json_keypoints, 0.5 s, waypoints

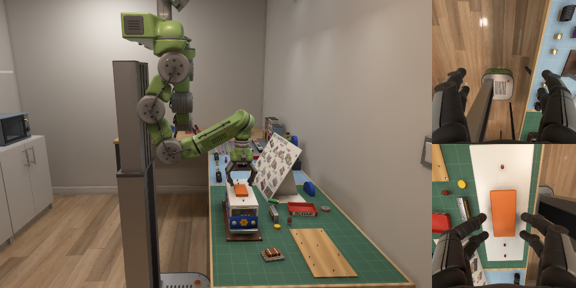R 339 -158 974, -1 -1 -100, -100 0 1, 59, tips 19 -38 147, 18 37 146, -18 37 146, -18 -38 146. L 68 549 1005, 0 -1 -100, 100 1 0, 126, tips 18 74 147, 18 -74 147, -18 -74 147, -18 74 147. Base. Camera 196 -1272 1407, 4 97 -24, 100 -4 0
{"right": {"points": [339.4, -156.5, 1093.7, 378.2, -158.0, 973.5, 299.3, -157.8, 973.9], "thumb": [18.8, -37.7, 147.0], "index": [18.4, 37.2, 146.0], "middle": [-18.4, 37.3, 146.2], "ring": [-18.4, -37.5, 146.1]}, "left": {"points": [67.7, 549.5, 1125.3, 140.9, 549.8, 1005.4, -5.2, 547.8, 1005.2], "thumb": [18.4, 74.0, 146.6], "index": [18.4, -74.1, 146.5], "middle": [-18.4, -74.1, 146.5], "ring": [-18.4, 74.1, 146.5]}, "base": [0.0, 0.0, 0.000]}

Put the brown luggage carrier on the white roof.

{"right": {"points": [363.2, -171.7, 1100.2, 413.0, -176.4, 979.9, 311.6, -168.8, 980.5], "thumb": [18.8, -49.6, 146.5], "index": [18.4, 50.3, 146.7], "middle": [-18.4, 49.9, 146.8], "ring": [-18.4, -49.6, 146.7]}, "left": {"points": [67.5, 549.4, 1125.4, 140.8, 549.8, 1005.5, -5.3, 547.8, 1005.3]}}
